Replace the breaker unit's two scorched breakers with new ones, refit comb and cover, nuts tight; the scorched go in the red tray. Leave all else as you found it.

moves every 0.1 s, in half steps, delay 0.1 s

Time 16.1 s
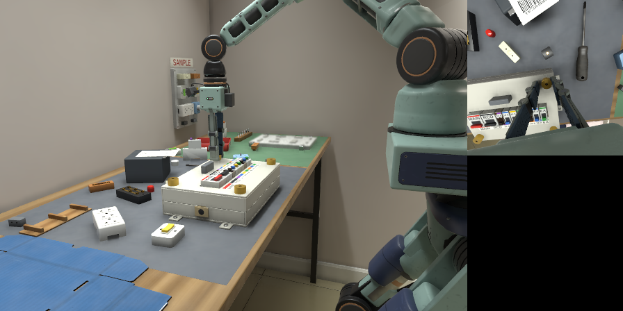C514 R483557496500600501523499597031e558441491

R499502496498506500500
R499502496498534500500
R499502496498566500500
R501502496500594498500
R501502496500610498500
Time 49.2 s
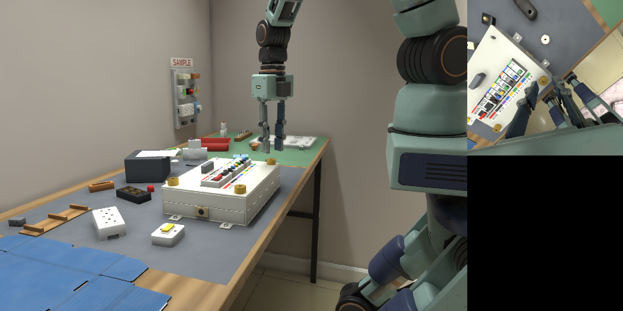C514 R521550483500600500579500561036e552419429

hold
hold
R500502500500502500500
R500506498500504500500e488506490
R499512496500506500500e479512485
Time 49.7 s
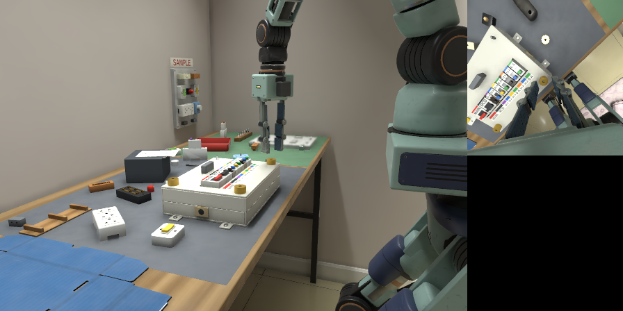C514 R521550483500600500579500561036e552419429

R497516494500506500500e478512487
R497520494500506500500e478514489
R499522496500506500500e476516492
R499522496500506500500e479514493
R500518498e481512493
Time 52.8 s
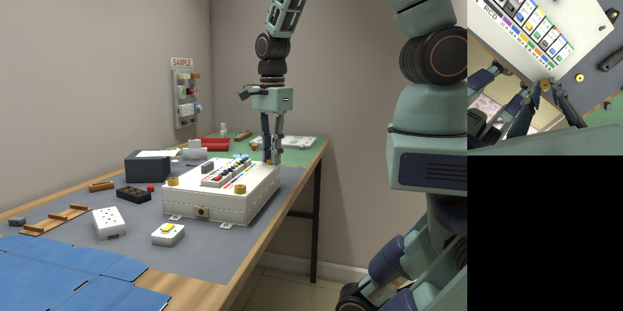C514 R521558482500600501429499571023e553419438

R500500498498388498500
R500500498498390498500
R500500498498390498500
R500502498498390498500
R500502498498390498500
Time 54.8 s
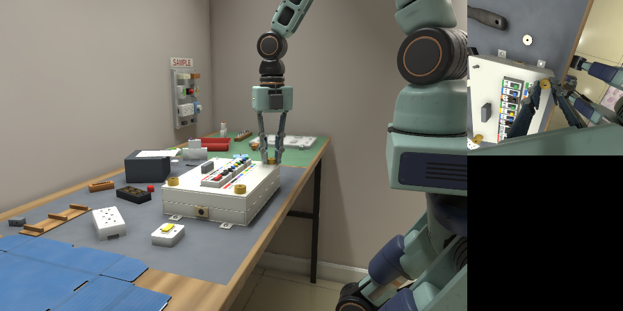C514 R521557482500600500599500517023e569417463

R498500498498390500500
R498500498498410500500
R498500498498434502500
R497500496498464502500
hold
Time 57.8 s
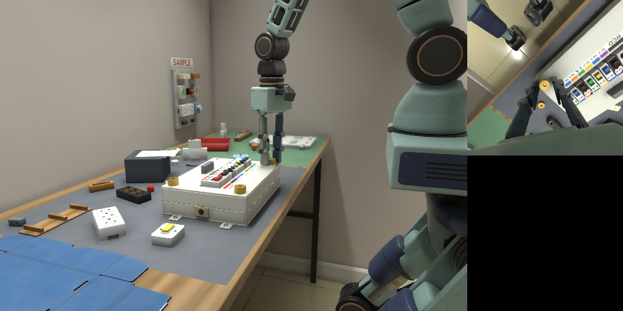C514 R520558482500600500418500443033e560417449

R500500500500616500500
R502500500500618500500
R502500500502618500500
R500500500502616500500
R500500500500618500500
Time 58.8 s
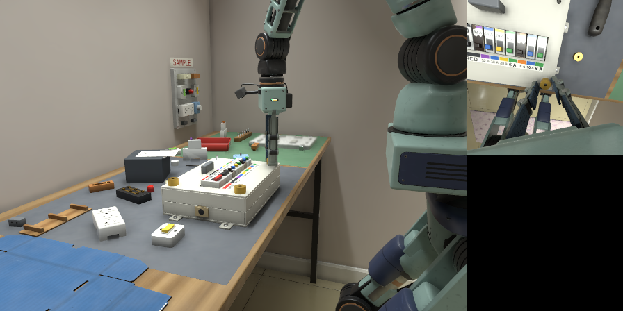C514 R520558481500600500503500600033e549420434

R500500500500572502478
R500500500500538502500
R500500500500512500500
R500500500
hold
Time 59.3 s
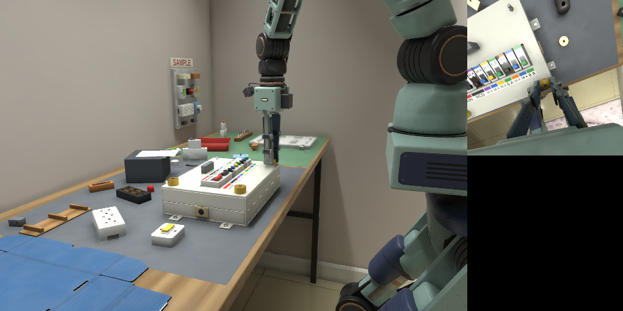C514 R520558481500600500546500589024e546422429

hold
R500500498500494500500
R500500498500468500500
R500500498500436500500
R500500498500408498500
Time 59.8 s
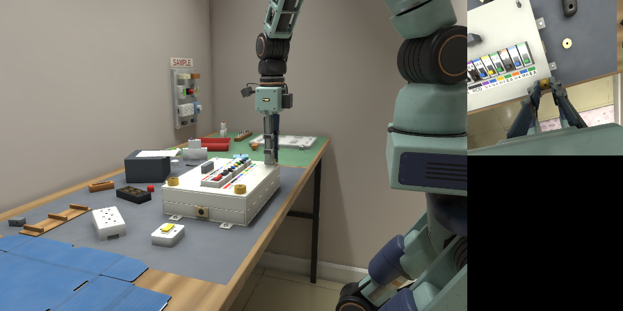C514 R520558481500600500531500595023e547422430

R500502498500390498500
R500502498498382500500
R500502498498380500500
R500502498498380500500
R500502498498382498500
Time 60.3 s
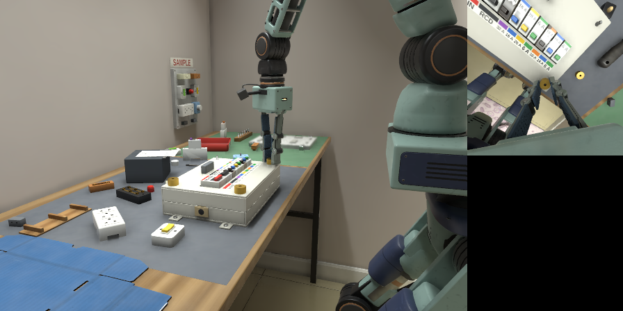C514 R521557482500600501434499576023e553418438

R500502498498380498500
R500502498498382498500
R500502498498382498500
R500502498498382498500
R502502498498384498500
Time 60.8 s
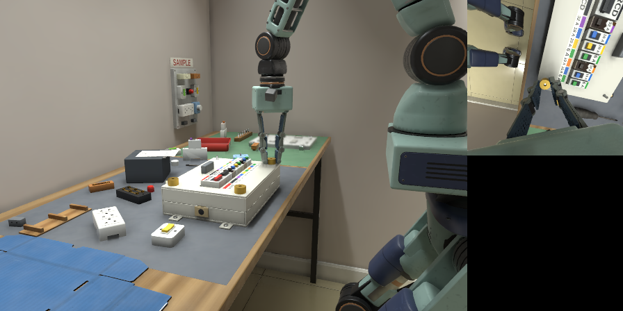C514 R520557482500600500401500484023e558417445

R502502498500380498500
R502502498500380500500
R502502498500380500500
R502502498500382498500
R502502498500384498500
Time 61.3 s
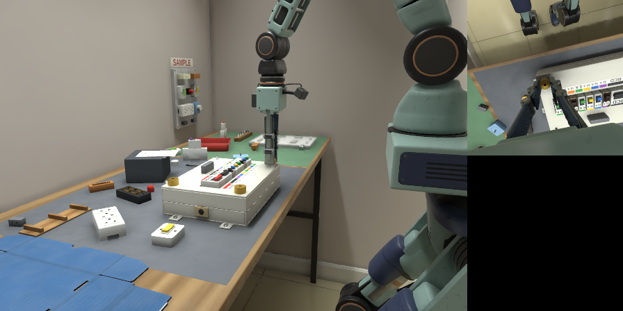C514 R520557482500600500481500402023e562416452

R502502498500382500500
R502502498498380500500
R502502500498384500500
R502502500500384500500
R502502500500382500500
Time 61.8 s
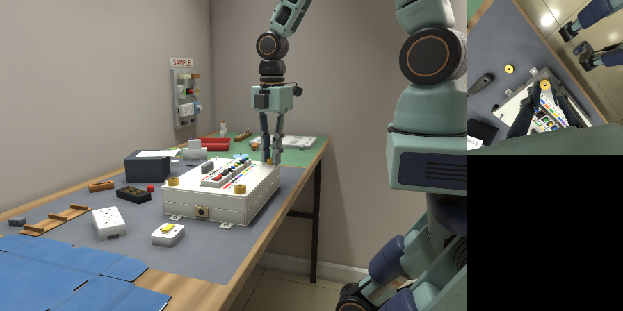C514 R521557482500600500579500439023e566416458

R500502500500382500500
R500502500500382500500
R500502500498382500500
R500502500498382500500
R500502500500384500500
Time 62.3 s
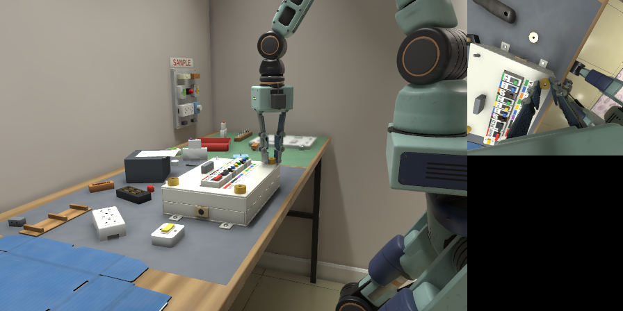C514 R521557483500600500590500543023e571417465

R500502500500402502500e513506518
R500502498498428502500
R500502498498460500500
Re506504513
hold
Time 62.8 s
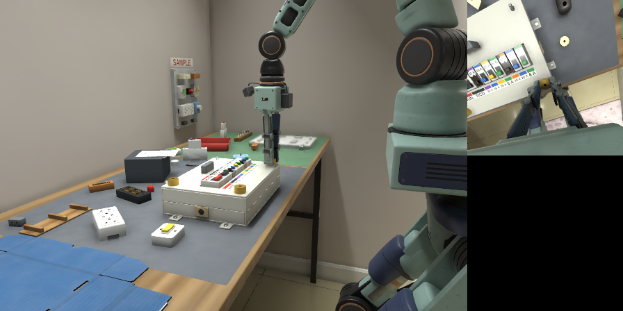C514 R521557483500600500544499590023e574419469

hold
R500502498498500500511
hold
hold
hold
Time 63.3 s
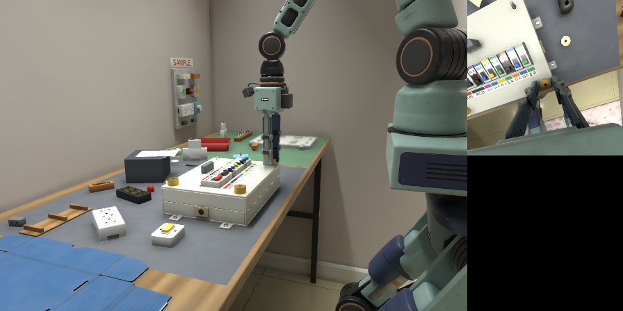C514 R521557482500600500544500590034e574419471

R498500502500506500500
R498500502500534500500
R500500500500564500500
R500498500502592500500
R500500500502608498500
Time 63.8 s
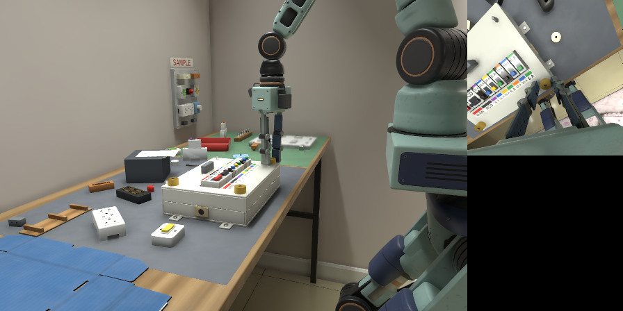C514 R521557483500600500572500570034e573419469

R500500500500614498500
R500500500500616500500
R500500500500618500500
R500500500500620500500
R500500500500618498500
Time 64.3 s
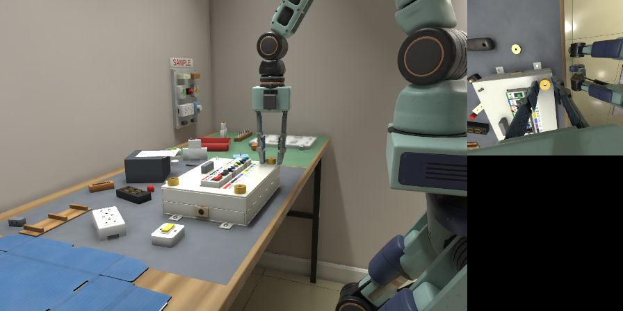C514 R521557482500600500598500480034e569417462

R502500500500616498500
R500500500502618500500
R500500500502616500500
R500500498500618500500
R500502500500618500500
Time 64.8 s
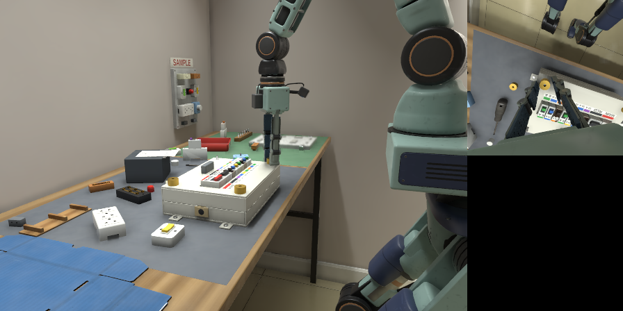C514 R521557482500600500515500401034e564416455

R500502500500620500500
R500500500500618500500
R500500500500616500500
R500500500500616500500
R500500500500618500500
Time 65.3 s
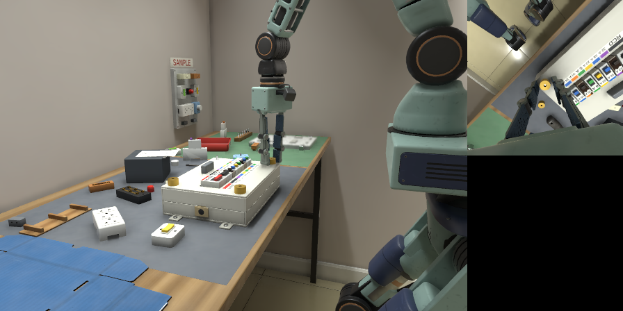C514 R521558482500600500417500444034e560416449

R500500500500614500500
R500500500500616500500
R500500500500616500500
R500500500500618500500
R500500500500618500500
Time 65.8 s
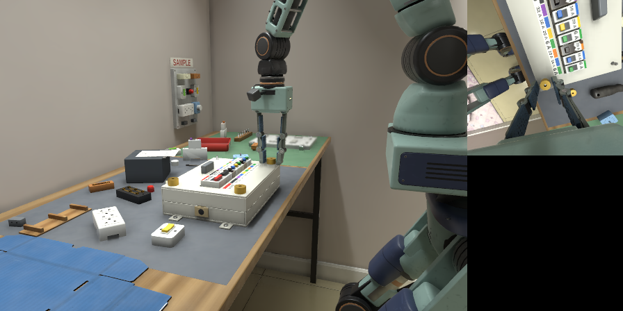C514 R521558482500600500412500548034e556417443

R500500500502618500500
R500500500502618500500
R502500498500616500500
R500500500500612500500
R500500500500596500500
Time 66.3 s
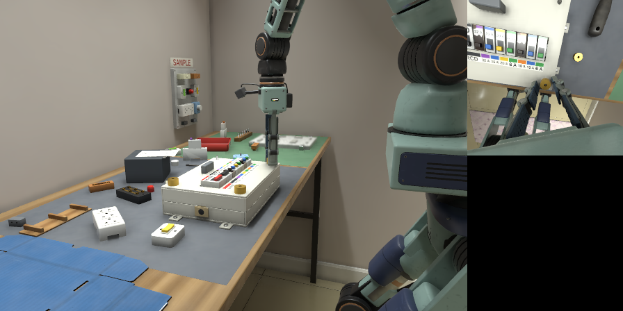C514 R521557481500600500504500600034e550420435

R500500500502570500478e490506485
R502500500502538500500
R500500500500512500500
hold
R500500500500500500500
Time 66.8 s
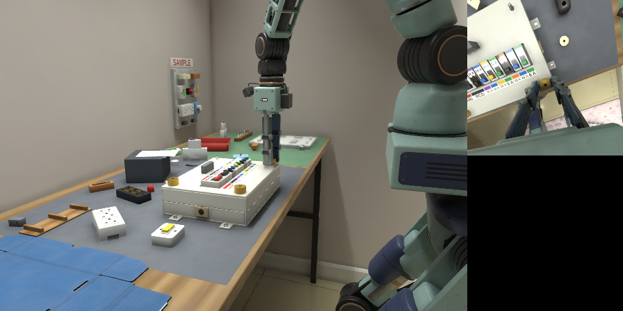C514 R520558481500600500546500589034e548421431

hold
R500500500
hold
hold
hold
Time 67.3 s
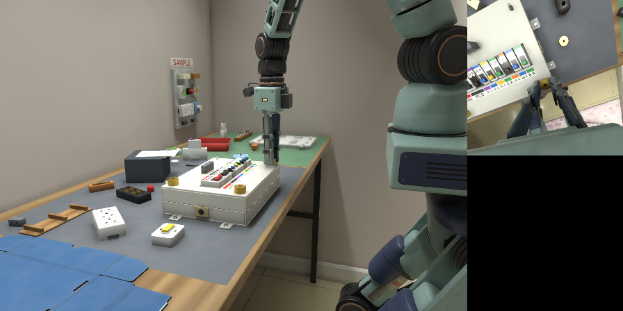C514 R521558481500600500546500589023e548421431

R500500500500494500500
R500500500500468500500
R500500500500436500500
R500502500498408500500
R500502498498392500500
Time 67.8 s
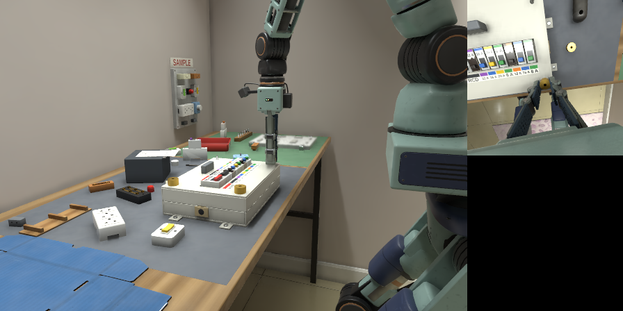C514 R521557482500600500514500599023e549420433

R500502498498386498500
R500502498498384498500
R500502498498382500500
R500502498498382500500
R500502498498382498500
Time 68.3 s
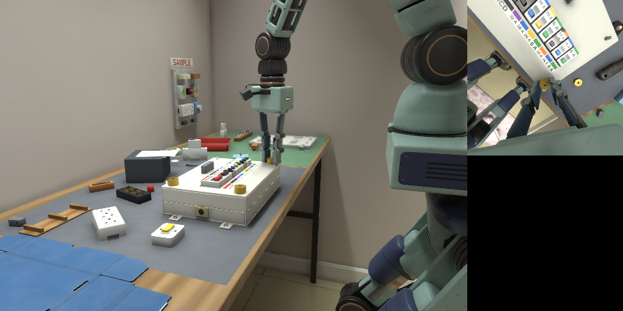C514 R521557482500600501419499558023e555418441

R499502496498382498500
R499502496498384498500
R499502496498382498500
R502502498498384498500
R502502498500380498500
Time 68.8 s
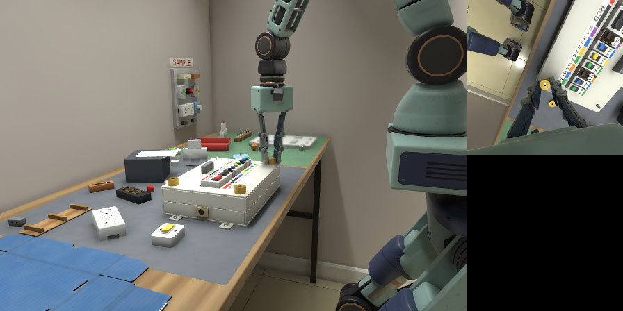C514 R520557482500600500407500464023e560416448

R502502498500380498500
R502502498500384498500
R502502498500382498500
R502502498500382500500
R502502498500384500500
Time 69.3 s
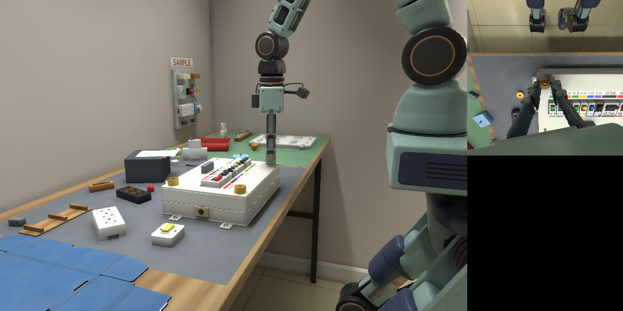C514 R520557482500600500502500400023e564416454

R502502500500380500500
R502502500500384500500
R502502500500384500500
R502502500500382500500e511504519
R502502500500380500500
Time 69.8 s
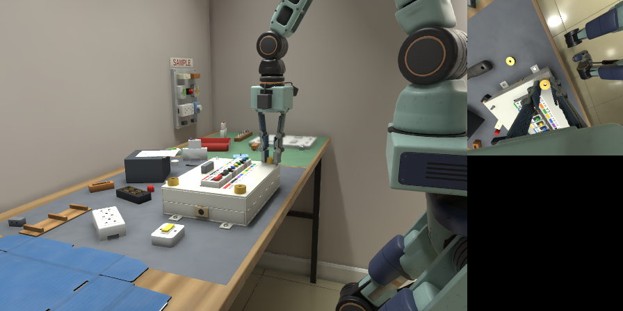C514 R521557482500600500590500457023e568417460

R502502500500382500500
R500502500500382500500
R500502500500382500500
R500502500498388500500
R500502500498406500500
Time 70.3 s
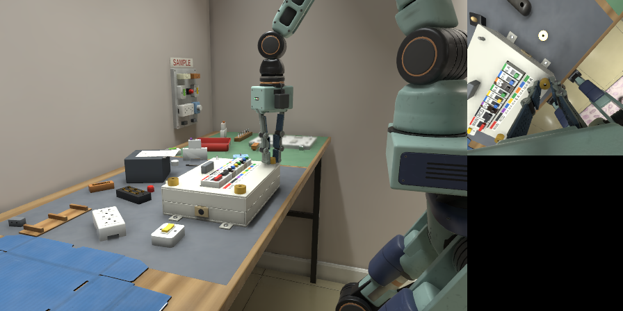C514 R521557482500600500584499553023e572418467

R500502500498428502500
R500502500498462502500
R498502500500486500500
hold
hold
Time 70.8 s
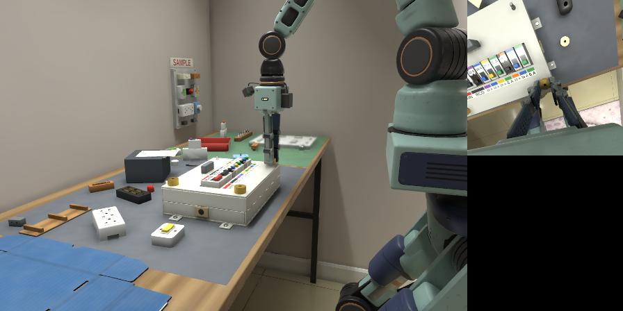C514 R521557483501600501544499590023e575419471

R498502500498502500511
hold
hold
hold
R500500500500506500500
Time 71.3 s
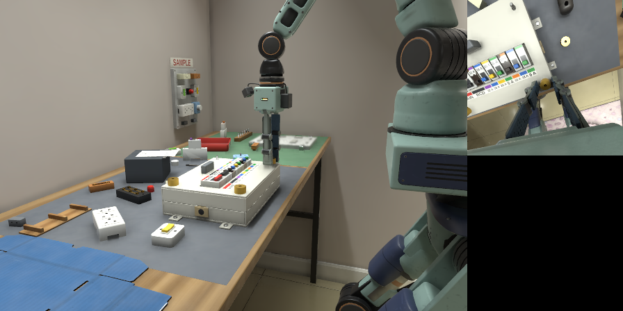C514 R521557483500600500544500590034e575419471

R500500500500532500500
R500500500502564500500
R500500500502592500500
R500500500500610500500
R502500500500618500500
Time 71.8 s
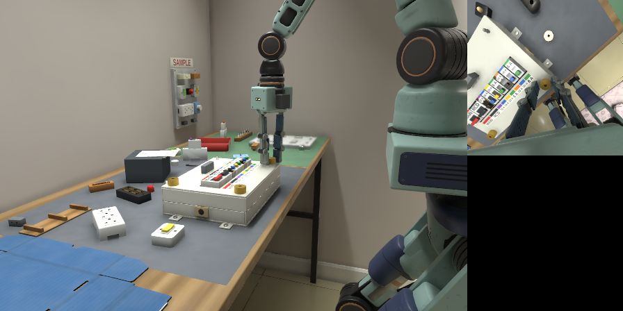C514 R521557483500600500578500563034e572418468

R500498500500616498500
R500498500500616498500
R500500500500618498500
R500500500500618500500
R500500500502618500500
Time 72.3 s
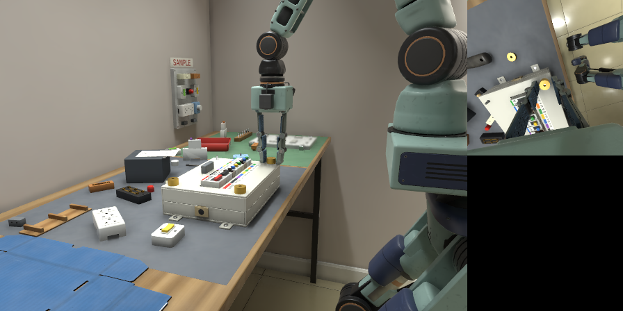C514 R521557482500600500591500459034e568417461

R500500500502616498500
R500500500500614498500
R500500500500616500500
R500500500500616500500
R500500500500616500500
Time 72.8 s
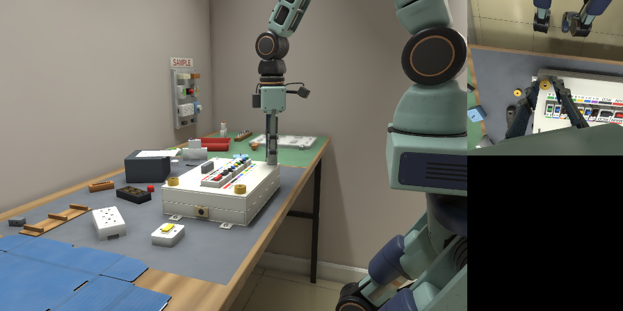C514 R521557482500600500492500400034e564416454

R500502500500616500500
R500500498502620500500
R500500500502616500500
R500500500500616500500
R502500500500618500500
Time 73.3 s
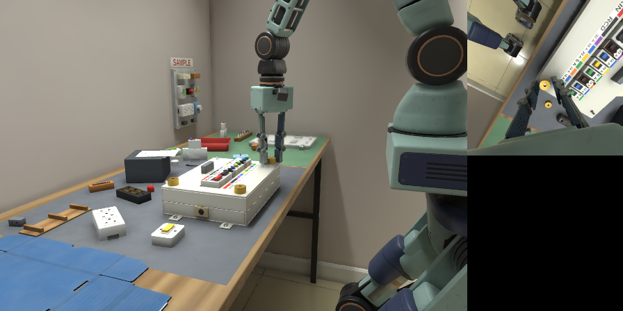C514 R521557482500600500407500462034e560416448

R500500500500616500500
R500500500500620500500
R500500500500618500500
R500500500502618500500
R500500500502618500500
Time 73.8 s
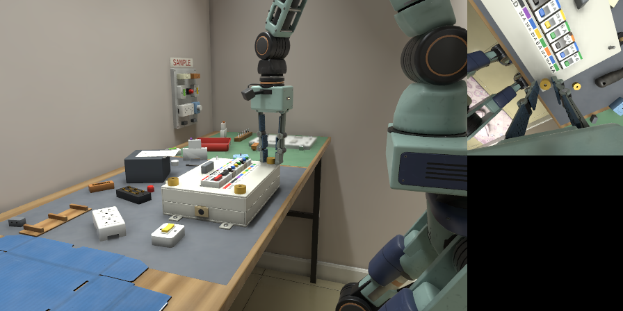C514 R521557482500600500425500567034e555418442

R500500500500616500500
R500500500500614502500
R500500500502614502500
R500500498502594500500
R500500500500572500478
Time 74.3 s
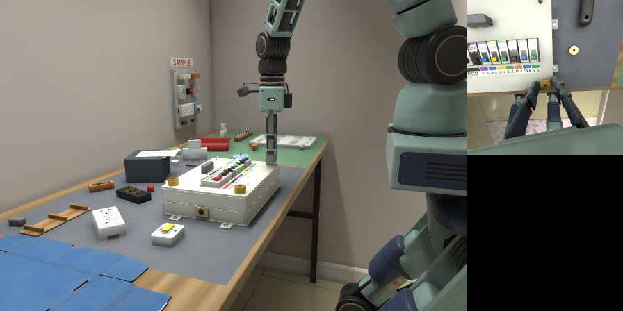C514 R521557481500600500523500597034e550420434

R500500502500538500500
hold
hold
R500500498500500500500
hold
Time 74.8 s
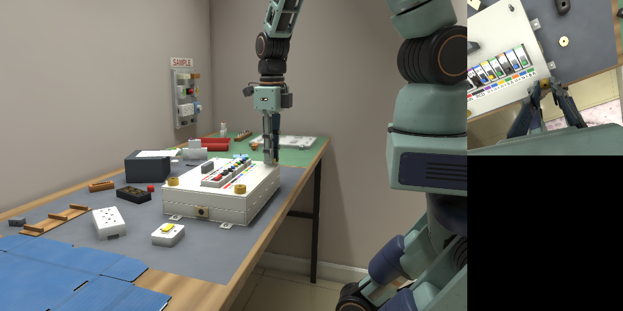C514 R520557481500600500546500589023e548421431

R500500498500494500500
R500500500500468500500
R500500500500436500500
R500500498500408498500
R500500498500392498500
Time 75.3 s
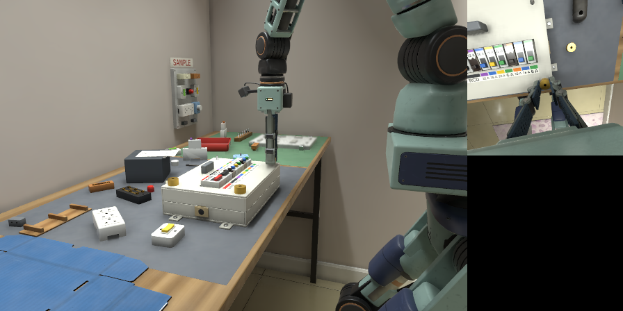C514 R521557482500600500514500599023e549420433

R500500498498384500500
R500500498498384500500
R500502498498380498500
R500502498498380498500
R500502498498384498500
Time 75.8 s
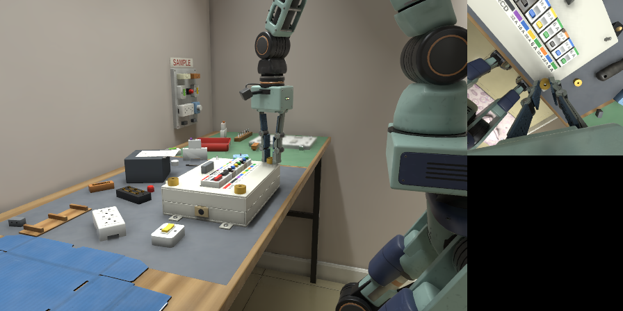C514 R521557482500600501425500566023e555418441

R500502498498382498500
R500502498498380498500
R500502498498382498500
R502502498498384498500
R502502498500382498500
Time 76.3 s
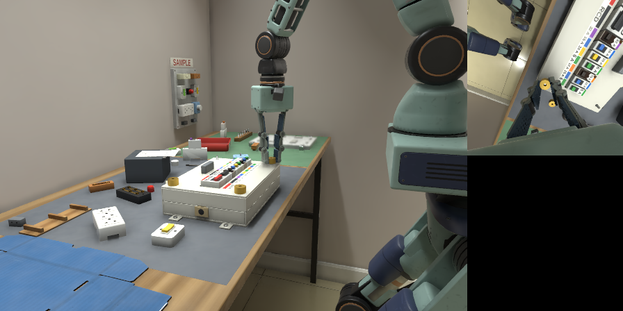C514 R521557482500600500412500453023e560416447

R502502498500382498500
R502502498500382498500
R502502498500382498500
R502502498500380498500
R502502498500384500500
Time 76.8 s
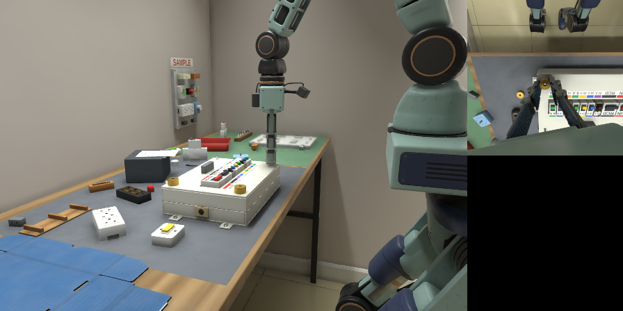C514 R521557482500600500492500400023e564416454

R502502498500382500500
R502502500500382500500
R502502500500382500500
R502502500500384500500
R502502500500382500500
